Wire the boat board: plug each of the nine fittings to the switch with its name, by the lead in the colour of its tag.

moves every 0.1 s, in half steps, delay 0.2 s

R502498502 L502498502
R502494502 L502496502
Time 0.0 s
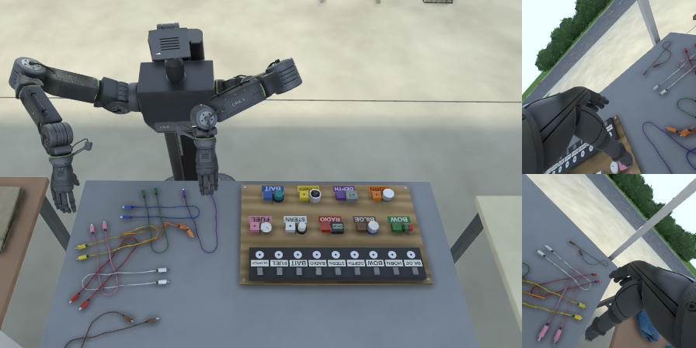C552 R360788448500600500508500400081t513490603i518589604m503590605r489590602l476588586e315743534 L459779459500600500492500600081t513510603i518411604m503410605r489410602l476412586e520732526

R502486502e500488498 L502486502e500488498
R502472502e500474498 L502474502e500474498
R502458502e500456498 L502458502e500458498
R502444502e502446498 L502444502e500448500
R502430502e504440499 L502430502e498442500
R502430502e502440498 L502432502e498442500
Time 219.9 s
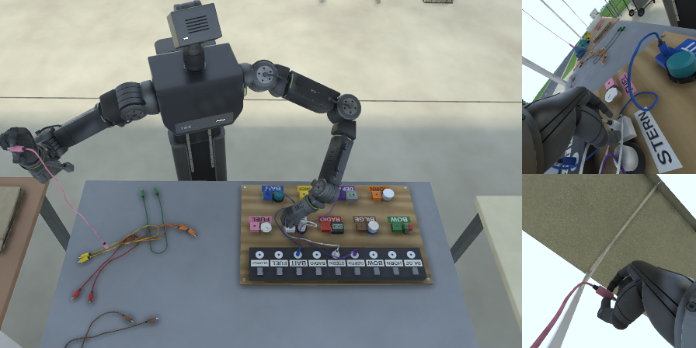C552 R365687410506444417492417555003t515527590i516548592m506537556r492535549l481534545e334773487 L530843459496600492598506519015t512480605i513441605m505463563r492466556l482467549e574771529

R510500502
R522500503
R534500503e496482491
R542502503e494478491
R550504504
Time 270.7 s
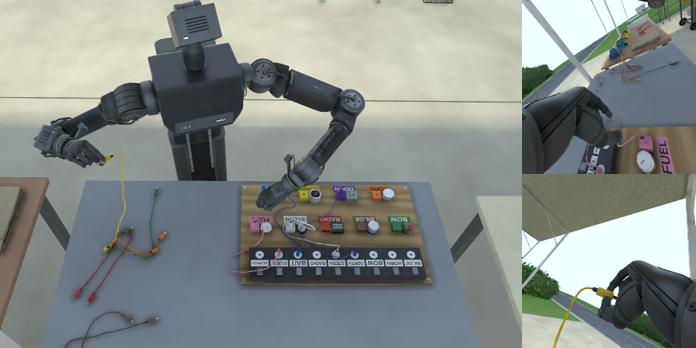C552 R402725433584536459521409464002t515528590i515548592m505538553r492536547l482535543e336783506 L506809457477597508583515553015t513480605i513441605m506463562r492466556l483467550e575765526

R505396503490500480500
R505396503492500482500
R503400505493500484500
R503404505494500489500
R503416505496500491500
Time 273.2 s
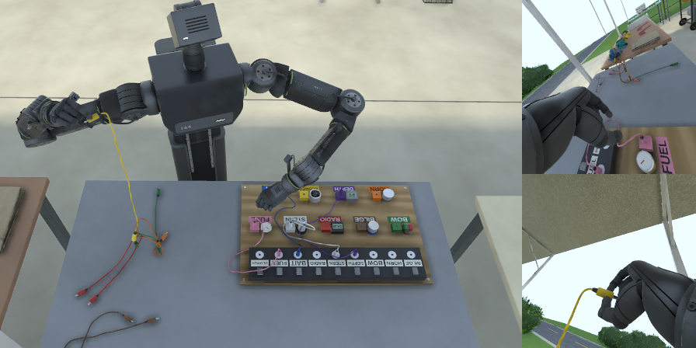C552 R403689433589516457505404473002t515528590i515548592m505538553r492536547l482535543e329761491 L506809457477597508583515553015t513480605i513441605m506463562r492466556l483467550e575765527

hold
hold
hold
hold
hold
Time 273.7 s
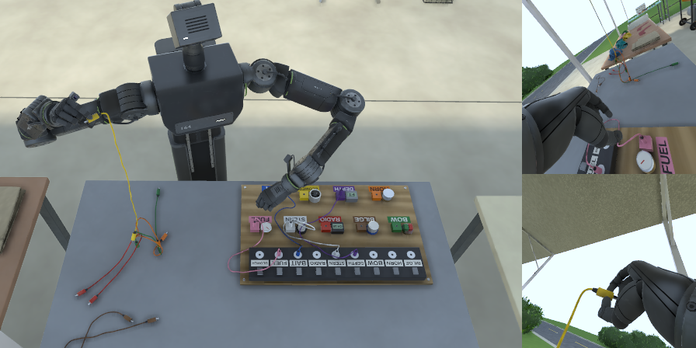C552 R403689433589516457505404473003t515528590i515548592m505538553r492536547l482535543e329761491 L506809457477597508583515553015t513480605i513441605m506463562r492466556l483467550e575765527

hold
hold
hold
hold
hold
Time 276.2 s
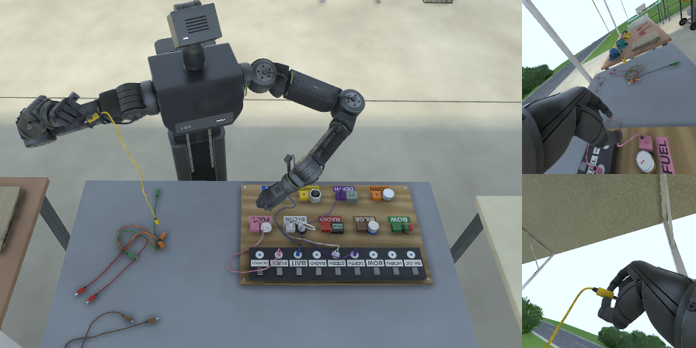C552 R403689433589516457505404473003t515528590i515548592m505538553r492536547l482535543e329761491 L506809457477597508583515553015t513480605i513441605m506463562r492466556l483467550e575765527

hold
hold
hold
hold
hold
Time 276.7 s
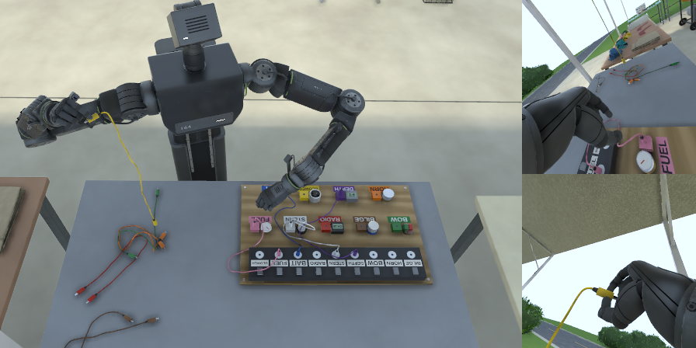C552 R403689433589516457505404473003t515528590i515548592m505538553r492536547l482535543e329761491 L506809457477597508583515553015t513480605i513441605m506463562r492466556l483467550e575765527

hold
hold
hold
hold
hold
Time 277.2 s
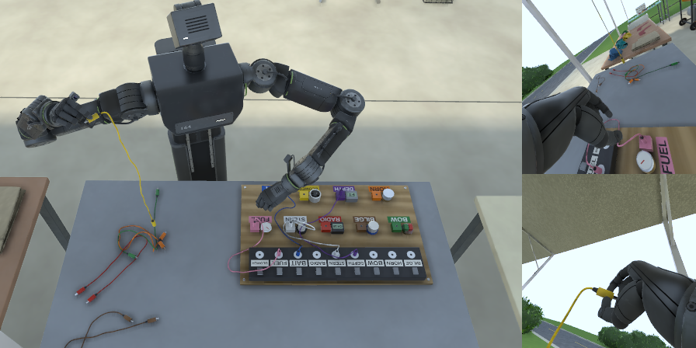C552 R403689433589516457505404473003t515528590i515548592m505538553r492536547l482535543e329761491 L506809457477597508583515553015t513480605i513441605m506463562r492466556l483467550e575765527

hold
hold
hold
hold
hold
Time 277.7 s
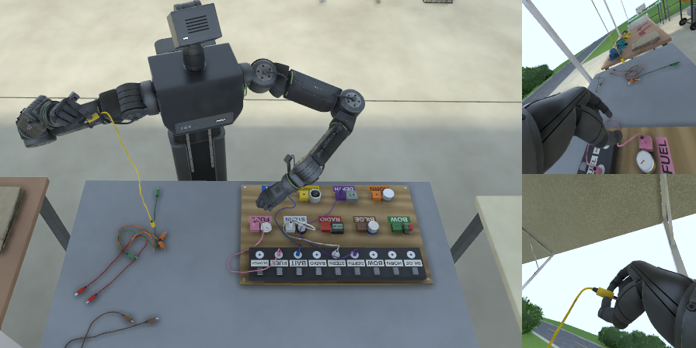C552 R403689433589516457505404473003t515528590i515548592m505538553r492536547l482535543e329761491 L506809457477597508583515553015t513480605i513441605m506463562r492466556l483467550e575765527

hold
hold
hold
hold
hold
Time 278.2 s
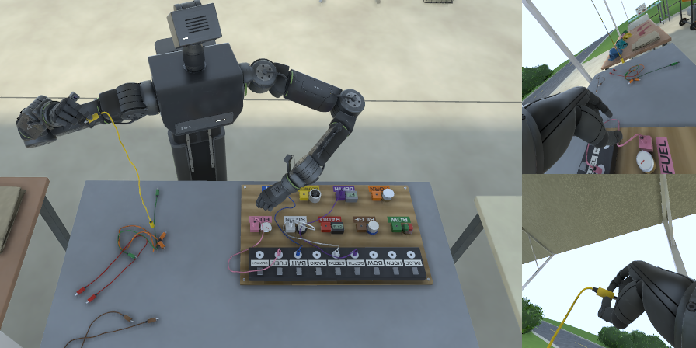C552 R403689433589516457505404473003t515528590i515548592m505538553r492536547l482535543e329761491 L506809457477597508583515553015t513480605i513441605m506463562r492466556l483467550e575765527

hold
hold
hold
hold
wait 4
R505498497
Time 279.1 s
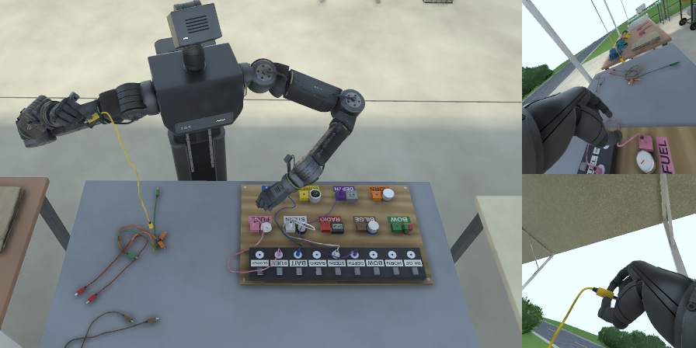C552 R403689433589516457505404473003t515528590i515548592m505538553r492536547l482535543e329761491 L506809457477597508583515553015t513480605i513441605m506463562r492466556l483467550e575765527

R508498489e496484499
R514500482
R517502477
R520506474
R521508470t502504499i501495497
R521512468t501503499i500497498m500500501
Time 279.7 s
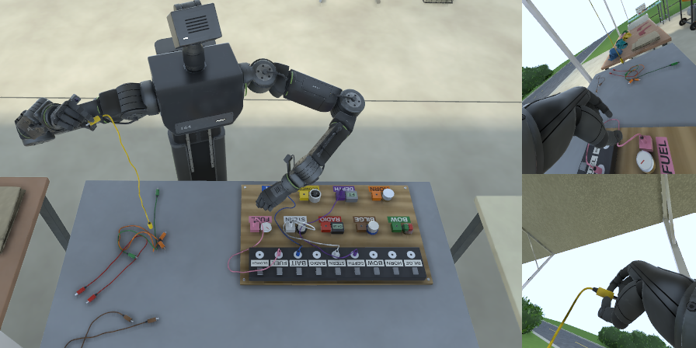C552 R405689430589516458505404473003t515528590i515548592m505538553r492536547l482535543e328758490 L506809457477597508583515553015t513480605i513441605m506463562r492466556l483467550e575765527

R523516466m500499502r500500501l501500501
R524524464r500499502
R524530464m500499502l500499502
R523538466
R523544466
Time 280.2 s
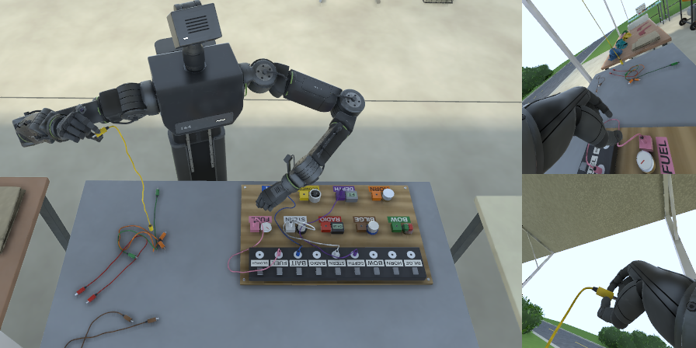C552 R410692423589516458505404473003t515527591i515548591m505537554r492536548l482535544e329755487 L506809457477597508583515553015t513480605i513441605m506463562r492466556l483467550e575765527

R521558468 L500498500
R521576470 L500496498
R527604471 L498488489
R534626472m500500501 L499480477
R550642476501506506500 L495466456
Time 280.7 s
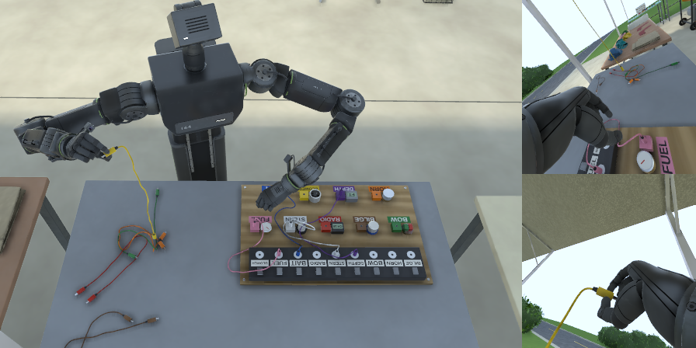C552 R414700417589516457504404473003t515527590i515548591m505537555r492535549l482534545e331759483 L506809457477597508583515553015t513480605i513441605m506463562r492466556l483467550e575765526

R566648477502512511500t501504498i501496498m500501500 L491454435502500500500
R580642480501520515500t501505498i501495498m500501499r500501499l501501499e507512497 L489442414507494508500
R586630479501526515500t501506498m500501498e499476477 L488436401514486513500
R581610482499528512500i501494497r500501498e498460461 L487438405519482518500
R573594483500528510500t500507497i501493496m500500498l500501499e509470449 L487444414522478523500
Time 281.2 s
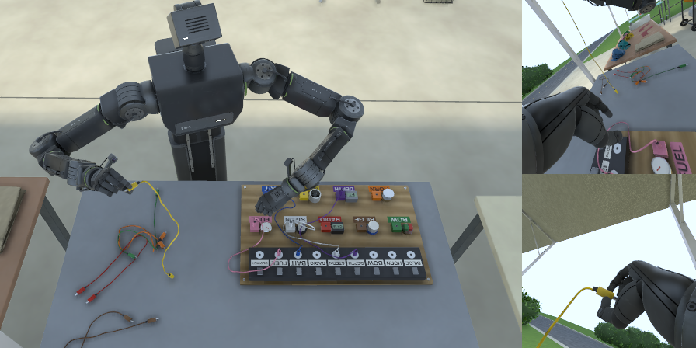C552 R424728410586519453506404472003t515527590i515548591m505537555r492535549l482534545e336775482 L505802447476597510583515554015t513480605i513441605m506463562r492466556l483467550e573765518

R569582482499528506500e528504443 L489446416525476528500
R575578481499530506500e554548440 L488446412530472533500
R590582478495536503500t501507497i501494497l500500499e591596437 L486440401538464543500
R605586475492540500500 L482436392544458552500
R614584475488544498500 L481436388547454559500
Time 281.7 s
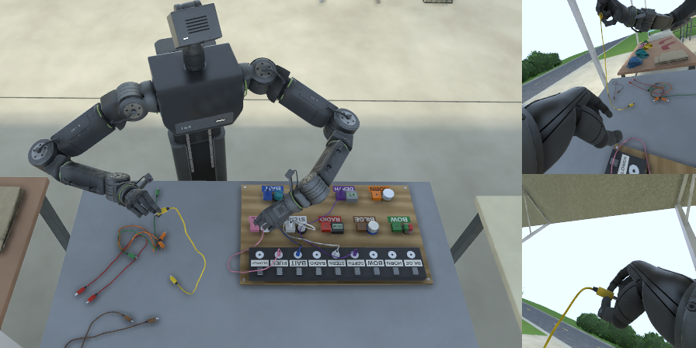C552 R439747405574522437505404472002t515528590i515548591m505537553r492536547l482535543e340774473 L503791429459589520572518567015t513480605i513441605m506463562r492466556l483467550e567765503

R613578477485544495500 L478438391548452563500
R609568478481544492500 L476444401548450565500e453510453
R603560479477544491500t501506498 L473450413546448565500
R596552481475542491500t501503499i501497499 L471458426542448562500
R586542481473540490500m500500501r499500501l500499501 L468466440539450557500
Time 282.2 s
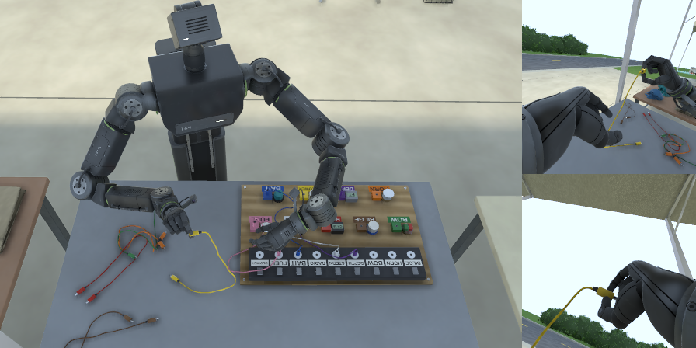C552 R458763398553514416495402480002t515528590i515548591m505537553r492536547l482535543e368799466 L498778407423558526541515590015t513480605i513441605m506463562r492466556l483467550e557766489

R568530486477532491500m500500502l500499502 L468476459531458549500
R551518488483522494500r500499502 L471486473523466537500
R534508493489512496500i500497498m500500502 L476492487515478526500
R519502496 L480496496
hold
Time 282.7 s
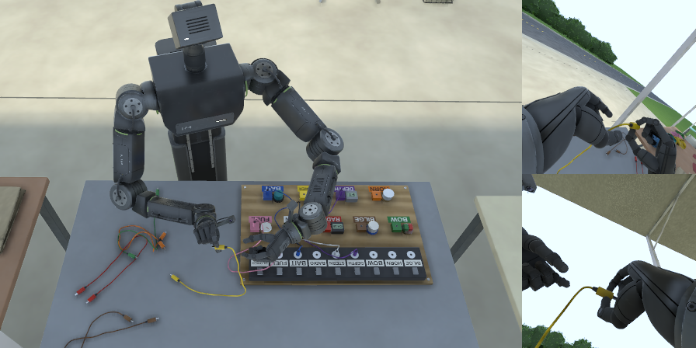C552 R474771394530497405486401498003t515527591i516548592m505537555r491536548l482534544e395808466 L492770395403521508509501600015t513480605i513441605m506463562r492466556l483467550e553770487

hold
L495500503
hold
hold
hold
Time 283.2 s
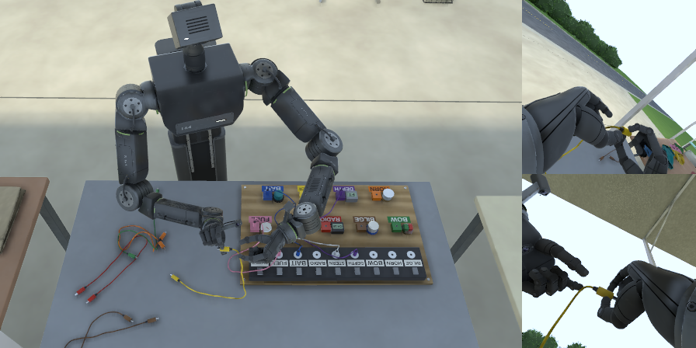C552 R476772393528495404485401501003t515527590i515549592m505537556r492535549l482534545e399808465 L489770394401515504504498600015t513480605i513441605m506463562r492466556l483467550e553772488

hold
hold
R496498501 L498498502
hold
hold
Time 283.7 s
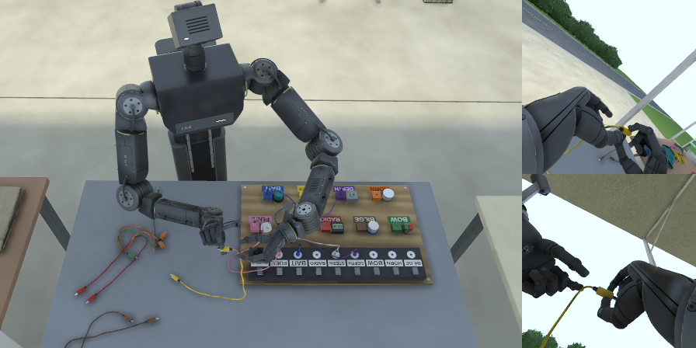C552 R476772393528495404485401501003t515527590i515549592m505537556r492535549l482534545e399808465 L489770394401515504504498600015t513480605i513441605m506463562r492466556l483467550e553772488

L497498504
hold
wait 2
L491502502
L483504505500502500500
L474506505
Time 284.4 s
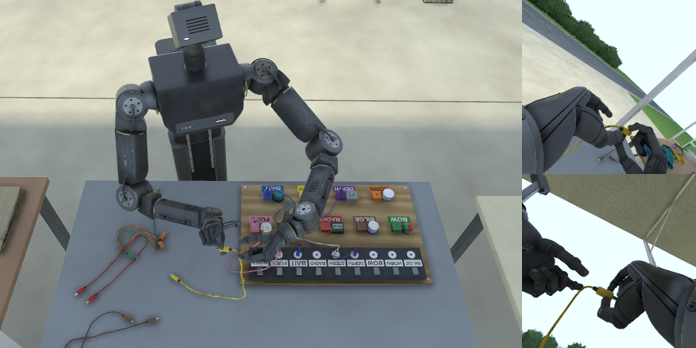C552 R476771393528495404485401501003t515527590i515549592m505537556r492535549l482534545e398808465 L489770394401515504504498600015t513480605i513441605m506463562r492466556l483467550e553772488

L468508506500504500500
L466508507
L464506507
L468504506
L474502505
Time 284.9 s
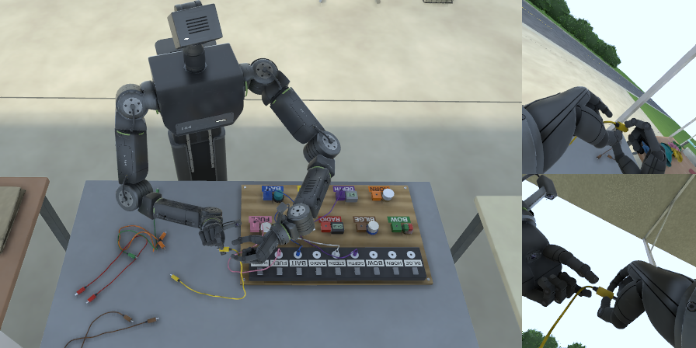C552 R476771393528495404485401501003t515527590i515549592m505537556r492535549l482534545e398808465 L484771394401515506505498600015t513480605i513441605m506463562r492466556l483467550e551773487

L481500504
L487500503
L491498502m499500501
hold
hold
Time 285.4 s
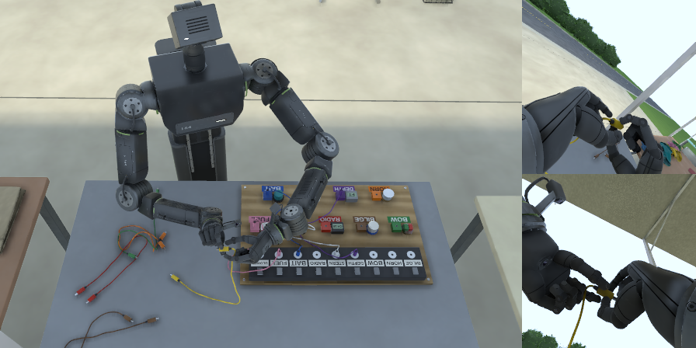C552 R476771393528495404485401501003t516527590i515549591m505537556r492535549l482534545e398808465 L480772395401515506506498600015t513480605i513441605m506463562r492466556l483467550e550773486

hold
hold
hold
Lt500497500i500502500
L497496504t500495500i500504500
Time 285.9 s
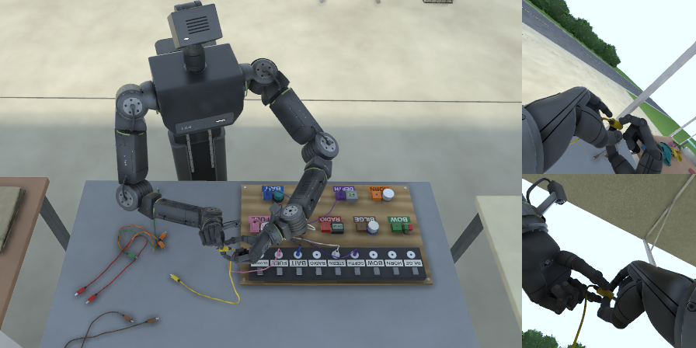C552 R476771393528495404485401501003t516527590i515549591m505537556r492535549l482534545e398808465 L480772395401515506506498600015t513480605i513441605m505464562r492466556l483467550e550773486

Li500504500
Lt500495500i500505500
Rt499503498r500500501l501500501 Lt500496500i500505500
L498498502t500496500i500505500
Lt499496500i500505500
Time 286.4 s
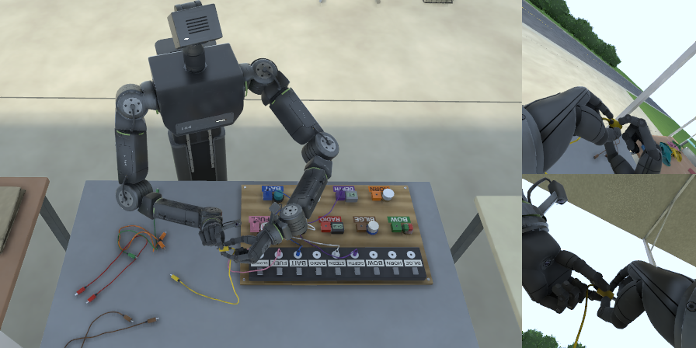C552 R476771393528495404485401501003t516527590i515549591m505537556r492535549l482534545e398808465 L480772395401515506506498600008t513475605i513445605m505464562r492466556l483467550e550773486

Lt499500500i500505500
Lt500501500i501505500
Lt500496499i500503499
Lt501490498i501507498m501500499r500500499l500500499
Lt501485496i502511496m501500497r500500497l500500498
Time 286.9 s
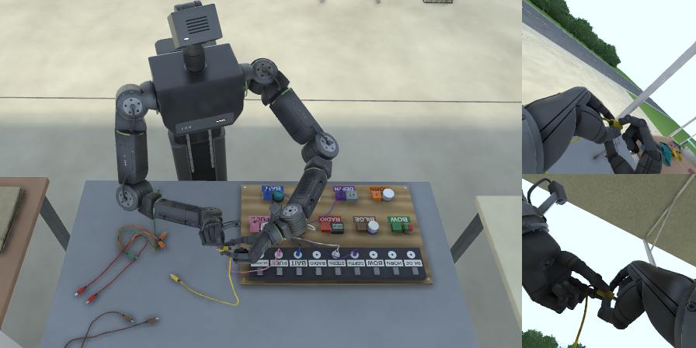C552 R476771393528495404485401501003t515527590i515549591m505537556r492535550l482534545e398808465 L480772395401515506506498600004t512474605i513451606m505463563r492466556l483467550e550773486

Lt501485495i502512495
Lt501485495i502513495m500500497l501500498
Lm500500497r500500498l501500498
Lr500500498
Lm500500497r500500498l500500498
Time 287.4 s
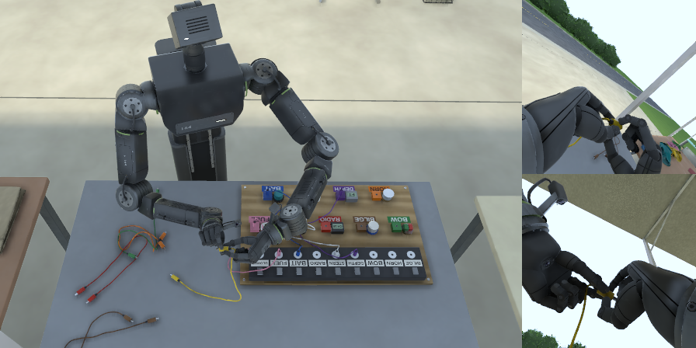C552 R476771393528495404485401501003t515527590i515549591m505537556r492535550l482534545e398808465 L480772395401515506506498600002t512472605i513452605m506463559r492466553l483467548e550773486

hold
Lm500500498r500500498l500500498
Lm500500498r500500498
hold
Lm500500498r500499498l500499499
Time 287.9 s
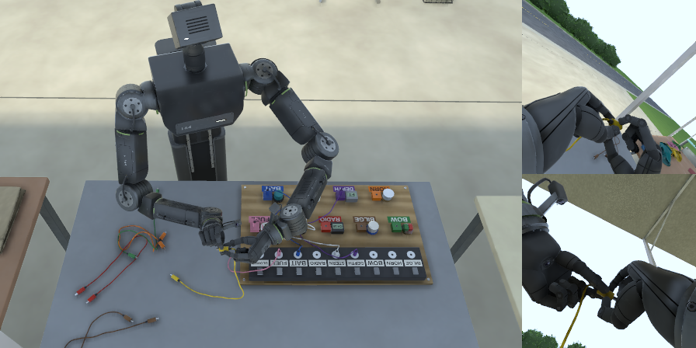C552 R476771393528495404485401501003t515527590i515549591m505537556r492535550l482534545e398808465 L480772395401515506506498600002t512472605i513452605m506463556r492467550l482467545e550773486

hold
hold
hold
hold
Lm500499499r499499499l500499499
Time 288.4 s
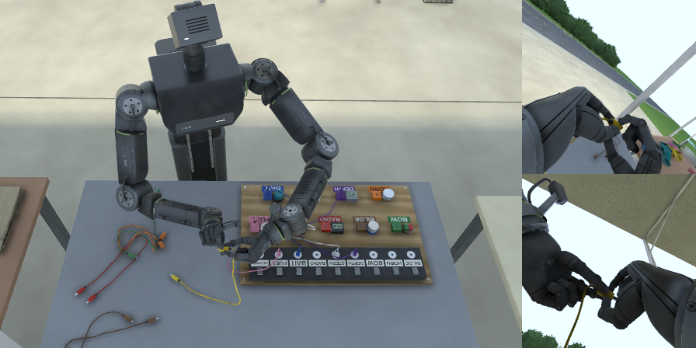C552 R476771393528495404485401501003t515527590i515549591m505537556r492535550l482534545e398808465 L480772395401515506506498600002t512472605i513452605m506463554r492466548l482466544e550773486

hold
hold
hold
hold
hold
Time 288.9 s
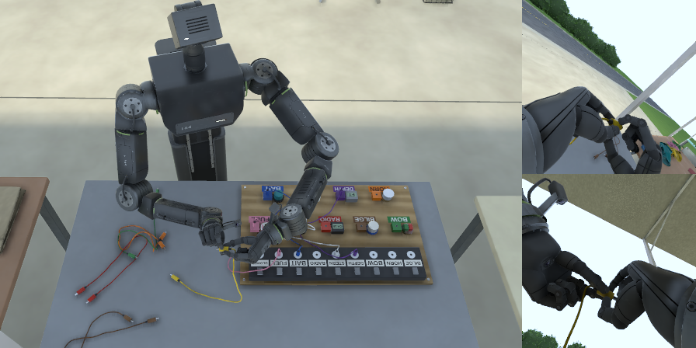C552 R476771393528495404485401501003t515527590i515549591m505537556r492535550l482534545e398808465 L480772395401515506506498600002t512472605i513452605m506462553r491465547l482465543e550773486

Rt500502499i500498499
Rt500501500i500499500
Rt500499500i500501500
Rt500498500i500501500
Rt500498500i500502500
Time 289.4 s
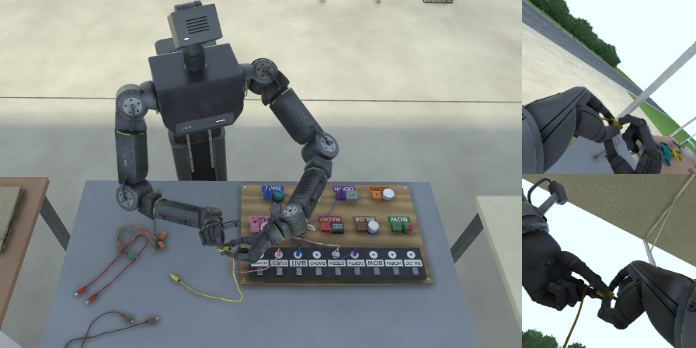C552 R476771393528495404485401501004t515527590i515549592m505537556r492535550l482534545e398808465 L480772395401515506506498600002t512471605i513452605m506462553r491465547l482465543e550773486

Rt500497500i500503500
Rt499495501i499507500m500500501r500500501l500500501
Rt500497500i499506500m500499504r500499502
Rm500500505r500498503l500500502
Rm500500504
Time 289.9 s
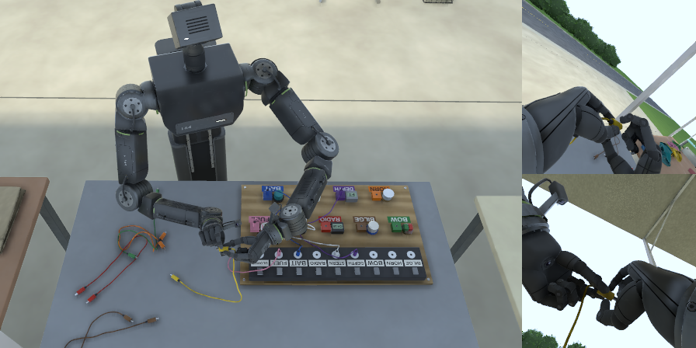C552 R476771393528495404485401501011t514523590i515555592m505537556r492535551l482534546e398808465 L480771395401515506506498600002t512471605i513452605m506462553r491465547l482465543e550773486

R497500505m500500503r500500502
R496500511r500500502l500500501
R492500519l500500501
R484500529m500500501l500500501
R472500535l500499502
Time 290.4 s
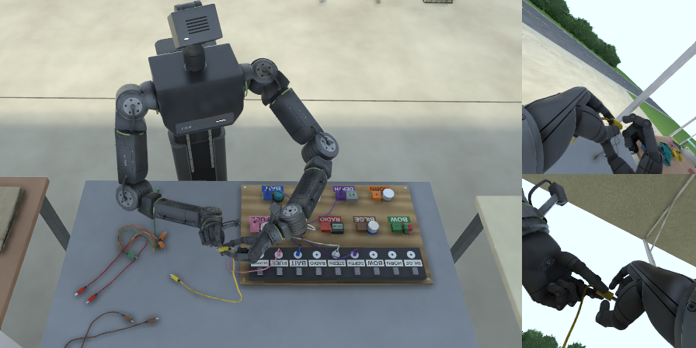C552 R476772394528495404485401501012t515522590i514557592m505537562r492533554l482534548e398808466 L480772395401515506506498600002t512471605i513452605m506462553r491465547l482465543e550773486

R460502536r500501501
R446502534e445502519
R437502528e437498517
R432502522e433494517
R433502517e437492515
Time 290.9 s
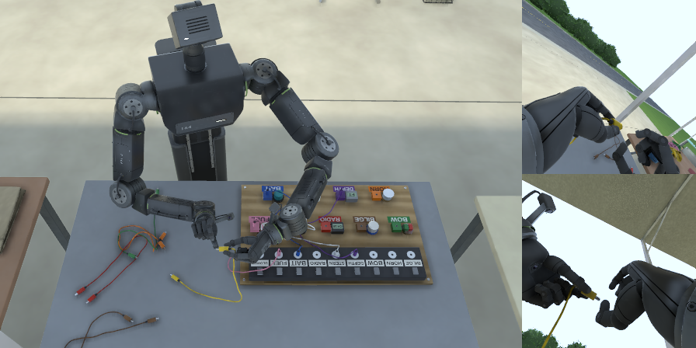C552 R469772400528495404485401501012t515522590i514557592m505537562r492534556l482533550e392810470 L480771395401515506506498600002t512471605i513452605m506462553r491465547l482465543e550773486

R438502512
R452500506
R467500503
R480500500
hold
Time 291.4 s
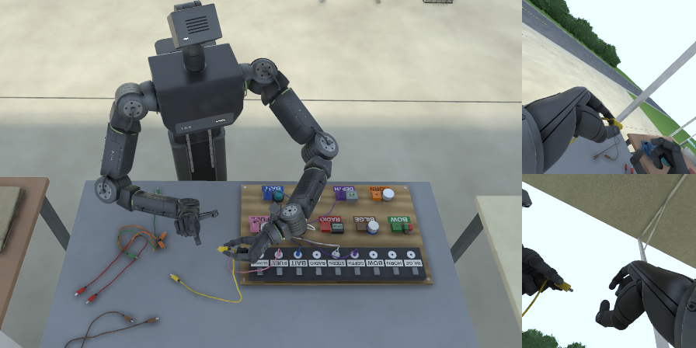C552 R457773402528495404485401501012t515522590i514557592m505537562r492534556l482533550e379809473 L479772395401515506506498600002t512471605i513452605m506462553r491465547l482465543e550773486

hold
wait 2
R501498504
R509496508498494500500
R521492517496482499500e500500502
R535490528494466499500e497500505
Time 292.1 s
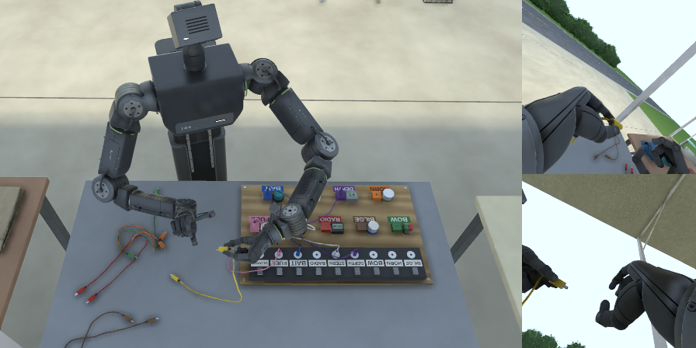C552 R455773402528495404485401501012t515522590i514557592m505537562r492534556l482533550e377808473 L480772395401515506506498600002t512471605i513452605m506462553r491465547l482465543e549773486

R551492541492450498500e494502509
R564496554496434501500e492502511
R575508569501422506500e489502514
R584524579510412512500e487502516
R584546587522408521500e484502517
